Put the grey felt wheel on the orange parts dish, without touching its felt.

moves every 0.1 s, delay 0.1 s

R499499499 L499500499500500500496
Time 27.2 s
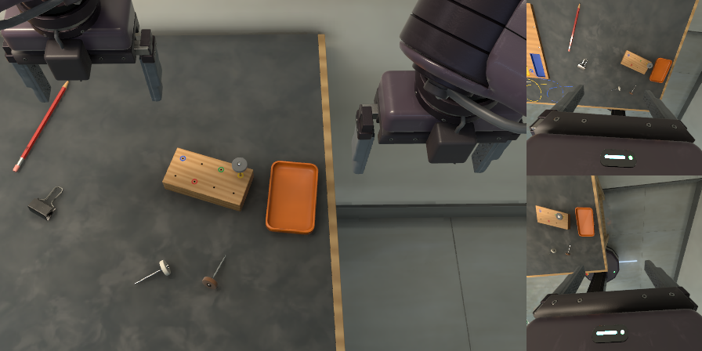C563 R537638321500600500600500501110e580561258 L455638343500600500600500501110e413562278

L500502498502502499500
L502507498504504497489
R499499498 L504512498506507495500
L507516499508510494482
L509519499510511493500
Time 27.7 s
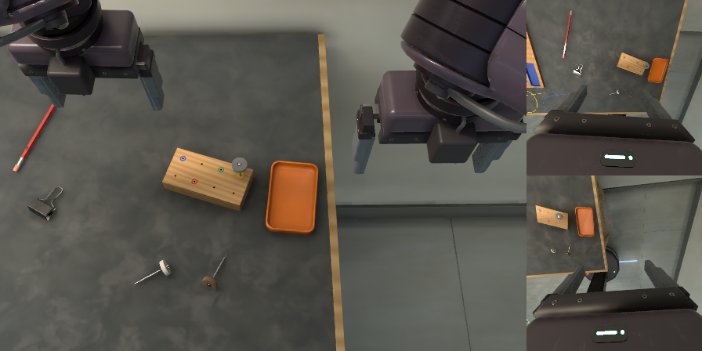C563 R538638321500600500600500501110e580561258 L456643343506600507600495492093e406564278

L509520498511512493492
L509519498511512492500
L510519499511512492491
L510519499511512492500e480514499
L510520498510512492491e482514499
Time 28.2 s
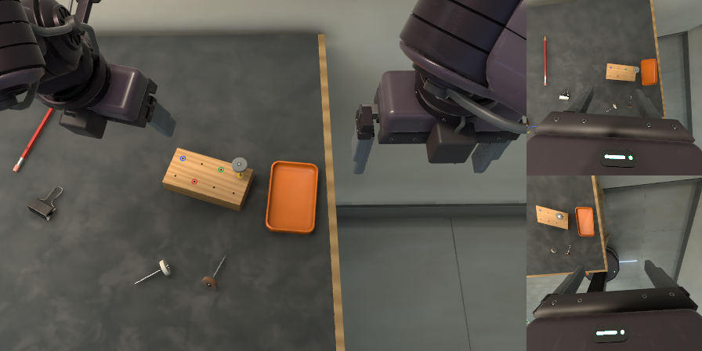C563 R537638321500600500600500501110e580561258 L462654343523594524594486468075e391571278

L509520498510512492500
L509520499511512493491
L510519499511512493500
L509519499510512492489
L509520499510512492500
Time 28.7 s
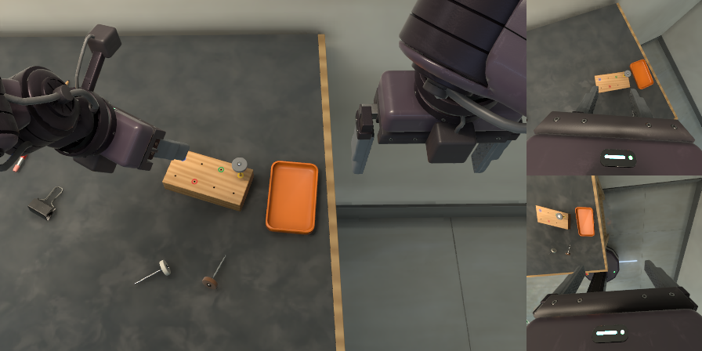C563 R537638321500600500600500501110e580561258 L468665343542584534581483444050e382580277

L510520499511512492490e486529503
L510520499511512492500e487531503
L509520499511512492500e489531502
L509519500511512492500e491533502
L510519500510512493500e494531503
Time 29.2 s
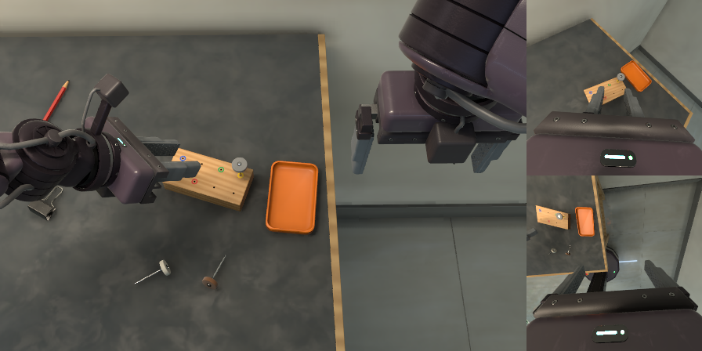C563 R537638321500600500600500501110e580561258 L473677343562569538563486424036e374595278

L510519500510512493500e499529505
L510520501511512492500e499531504
L509519500511511492500e501530504
L508517500510511493500
L507513500508509494500
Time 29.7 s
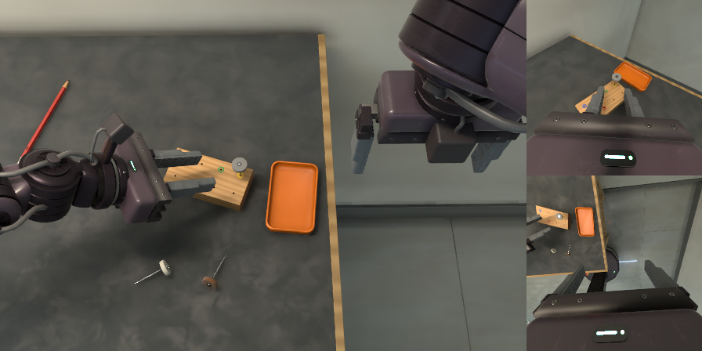C563 R537638321500600500600500501110e580561258 L479688344578552534543495410036e372612279

L505510500505506496500
L503505500503503498500
hold
hold
hold
hold
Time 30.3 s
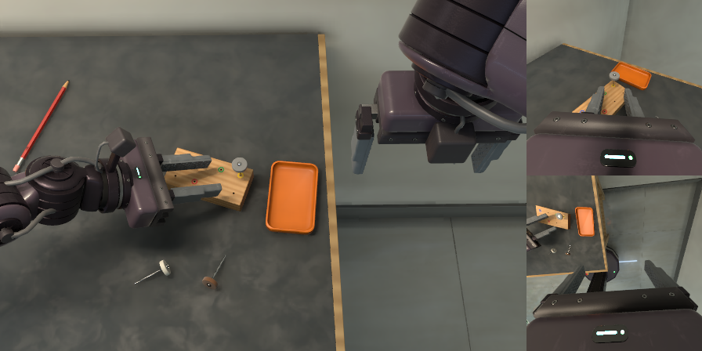C563 R537638321500600500600500501110e580561258 L480692345583545531535500406036e374618281

hold
L500499498
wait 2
L501499500
L506502503
L513505505
L515506505
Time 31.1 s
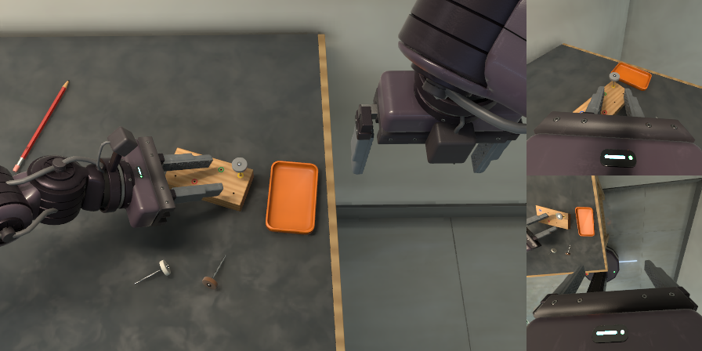C563 R537638321500600500600500501110e580561258 L481692345583545532535500406036e375618282

L513506504
L510505503
L508504502
L506503501
L504503501
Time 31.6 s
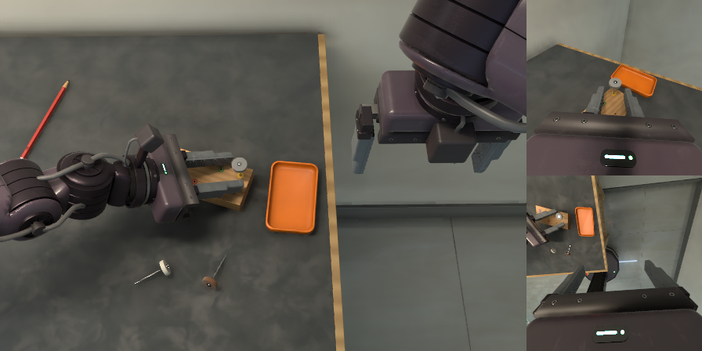C563 R537638321500600500600500501110e580561258 L488695348583545531535500406036e381621286

hold
hold
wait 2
L500499499500500500464
hold
hold
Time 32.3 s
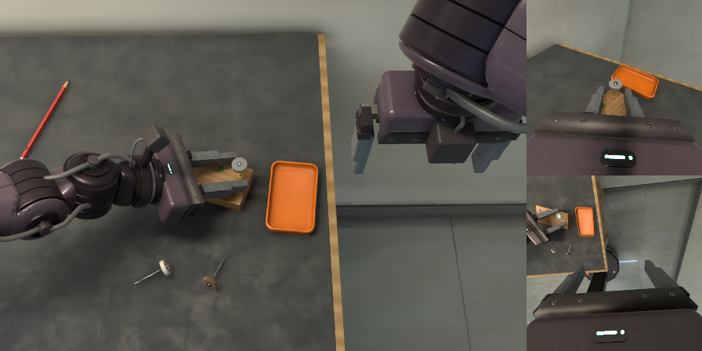C563 R537638321500600500600500501110e580561258 L489697348583545531535500406036e382622287

hold
hold
hold
hold
hold
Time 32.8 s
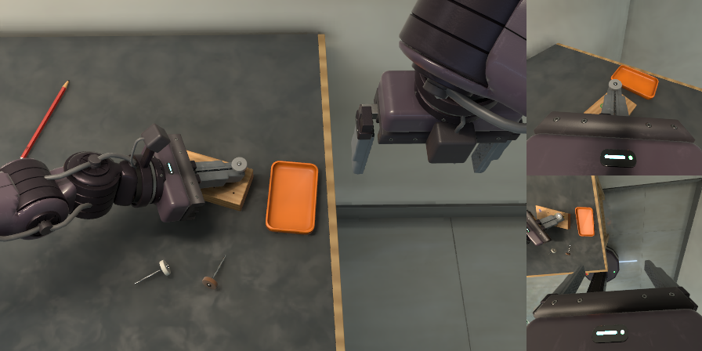C563 R537638321500600500600500501110e580561258 L490696349583545531535500406001e382622287

L499494499
L499489499
L500486499e500491501
L500486498
L500490499
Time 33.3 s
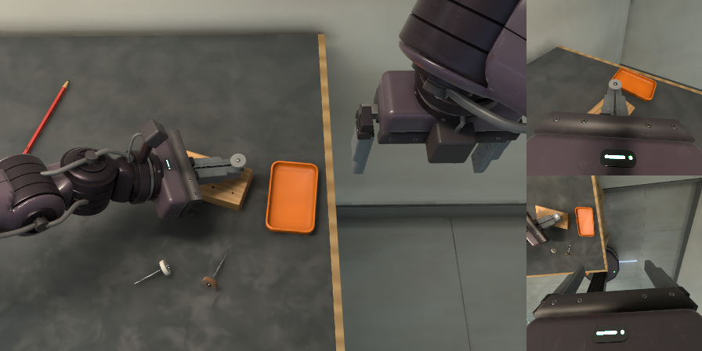C563 R537638321500600500600500501110e580561258 L489693349583545531535500406001e381620286

hold
hold
hold
L501498498497498501500
L502496498493496503500
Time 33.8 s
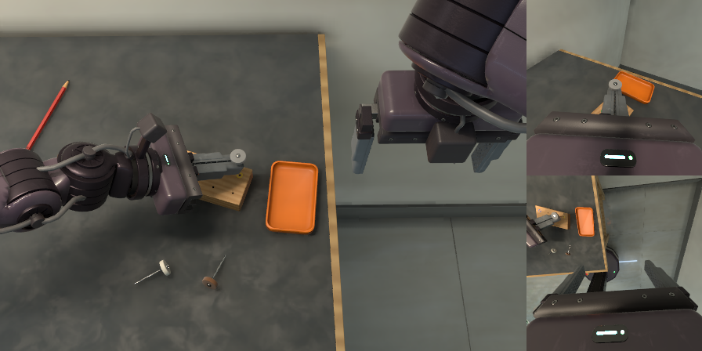C563 R537638321500600500600500501110e580561258 L489691349583546531536499407001e381618286

L503495497490493505500
L504495496488491505500
L506495495486491506500
L507495496486491506500
L508496495486491506500e515487509
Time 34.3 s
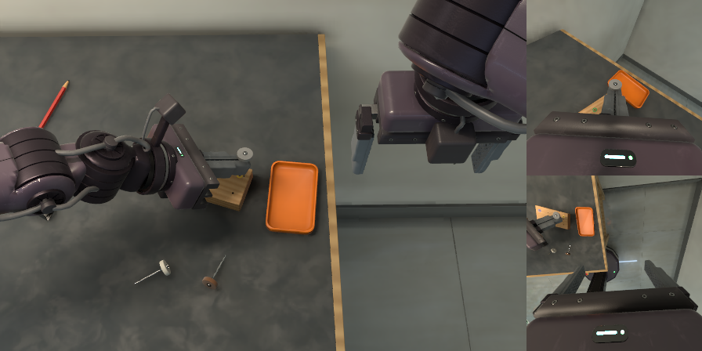C563 R537638321500600500600500501110e580561258 L492688347574560531550483415001e383614288

L508497495485491506500e518487510
L508498495486491506500
L508500494486490506500
L509500494486490506500
L509500494486491507500
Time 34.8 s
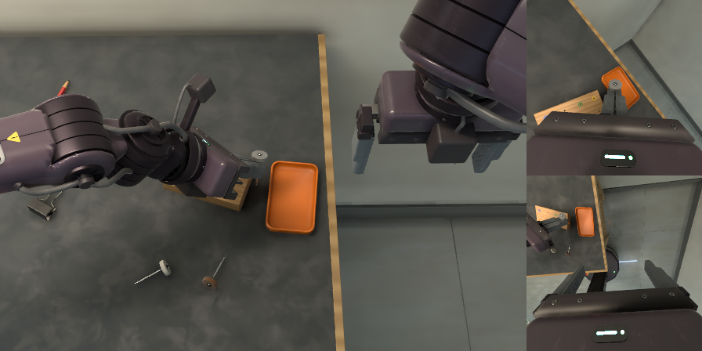C563 R537638321500600500600500501110e580561258 L497688345561575525567468433001e392608293

L509501494486491507500
L509502494486491506500
L509503494485491506500e528497508
L508504494485491506500e528497507
L508504495486490506500
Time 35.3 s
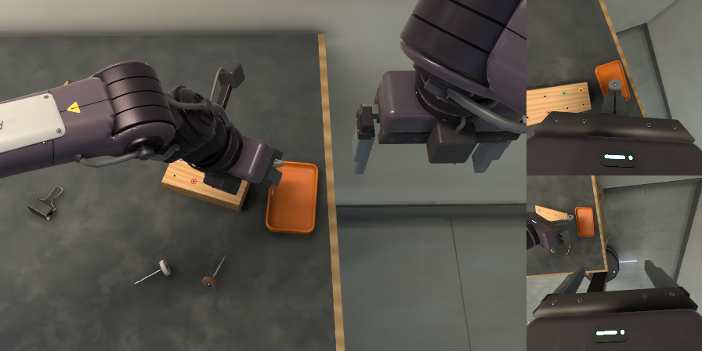C563 R538638321500600500600500501110e580561258 L502689342548587511581461456001e405606297

L507505495486490506500
L506506495486491506500
L505507495486491506500
L505507496486491506500
L504508497487491506500
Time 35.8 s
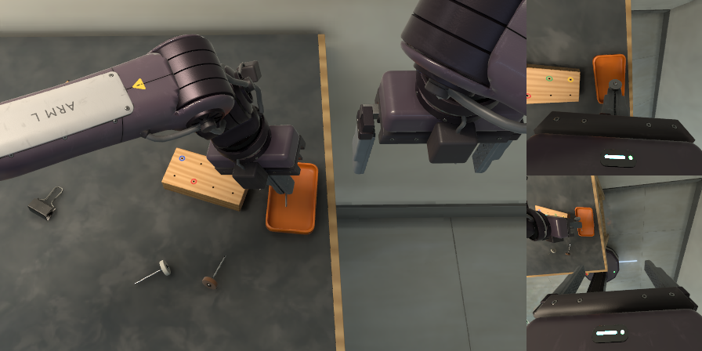C563 R538638321500600500600500501110e580561258 L506693340537593494591462483001e420607300

L502509497487491506500
L501508497488492505500
L500506498491494503500
L499504498494496502500
hold
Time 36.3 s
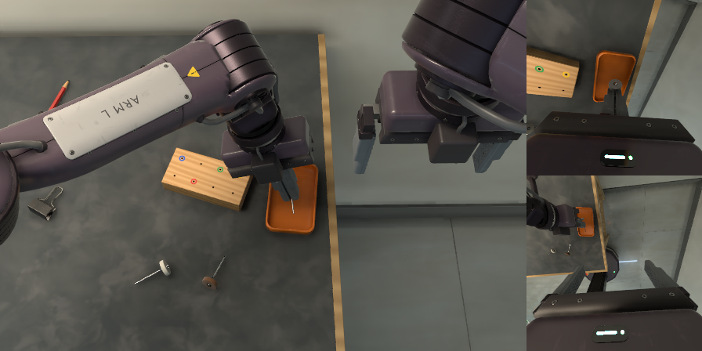C563 R538638321500600500600500501110e580561258 L508698339531592478595469505001e436612299

hold
hold
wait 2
L498499498
hold
L498499498
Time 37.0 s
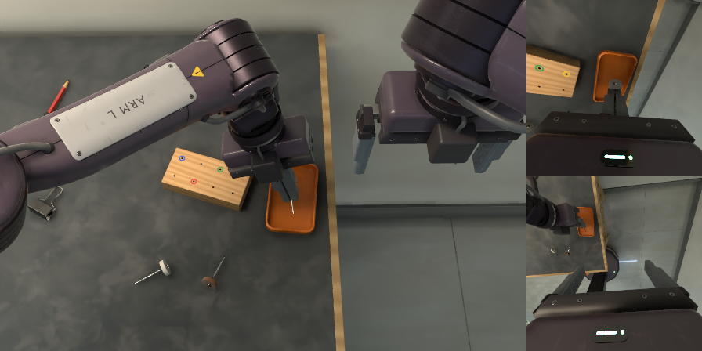C563 R538638321500600500600500501110e580561258 L508698339531592477595470506001e438612299

hold
hold
L499506498
L499512498
L499512498
L499508498
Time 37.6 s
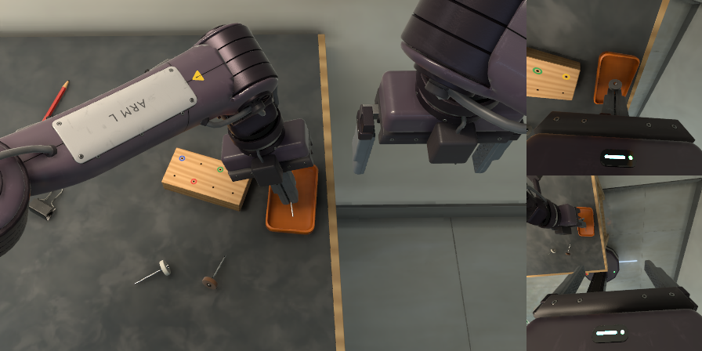C563 R538638321500600500600500501110e580561258 L508700339531592477595470506001e438614299

L499504499
hold
hold
hold
L498499498500500500510
L498499498500500500506
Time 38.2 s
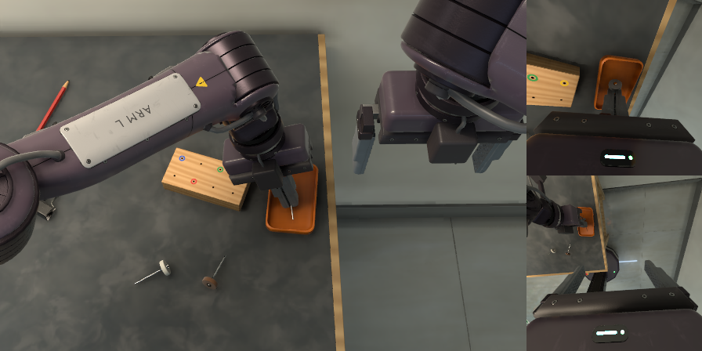C563 R538638321500600500600500501110e580561258 L508703339531592477595470505001e439615299

L497494498
L494485498
L490475497502499499540e480485503
L486466495505500496540e462480503
L483464491507500494540e450481501
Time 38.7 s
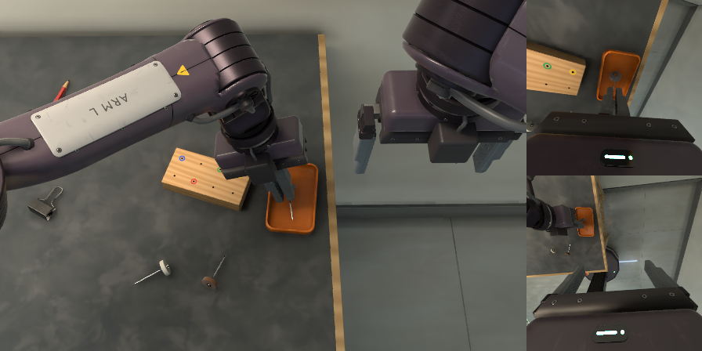C563 R538638321500600500600500501110e580561258 L505695339532592480595468505004e433611300

L481468486508500494540e449488497
L483476485506500495540e459493495
L487485488504500497540e474495495
L493492492502500499530e486498497
Le497502500
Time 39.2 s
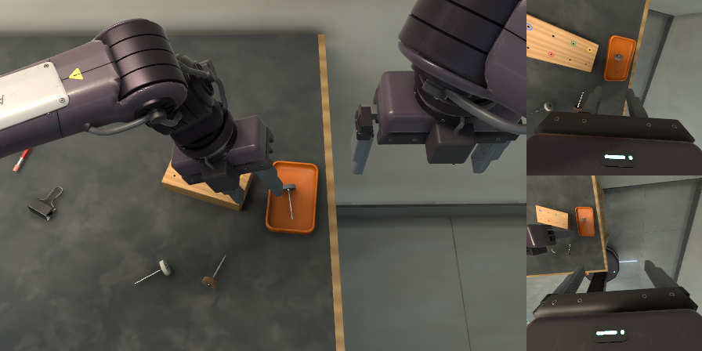C563 R537638321500600500600500501110e580561258 L497682333540591491592460501050e408604298

hold
L499500499
hold
hold
hold
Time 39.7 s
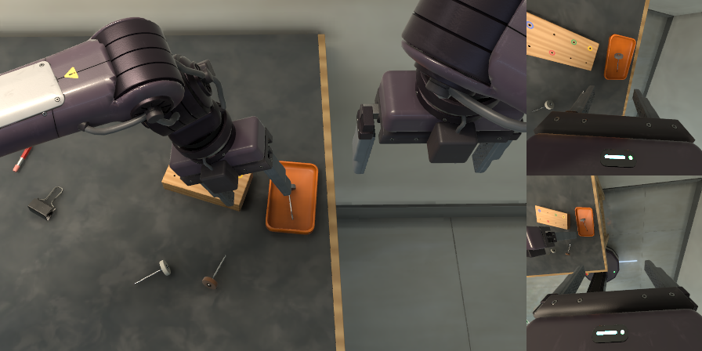C563 R538638321500600500600500501110e580561258 L497681333540591491592460501070e407605298

hold
hold
hold
hold
hold
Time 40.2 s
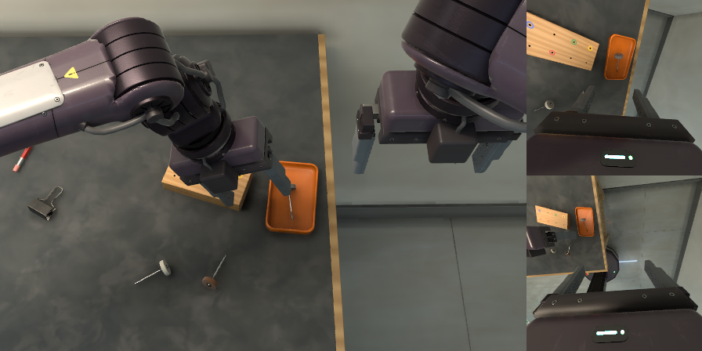C563 R538638321500600500600500501110e580561258 L496681333540591491592460501070e407605298

done
